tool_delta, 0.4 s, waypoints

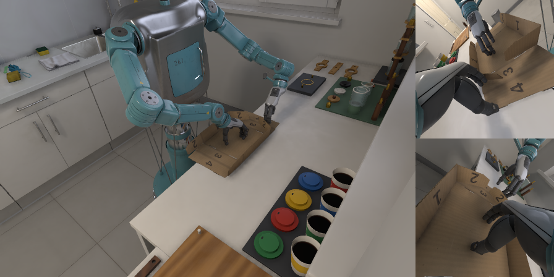R 63 727 881, 1 100 0, 86 -1 50, 66, tips 15 9 125, 21 89 125, 4 89 125. L 242 699 1001, 0 100 0, 47 0 88, 60, tips 15 -9 125, 21 -85 125, 4 -84 125. Base. Camera 743, -5 63 78, 100 7 0

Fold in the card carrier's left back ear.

R500495513501500500498t499499500i500500500m500496500 L531426501500501500499t500500500i500501500m500500500 B500500500
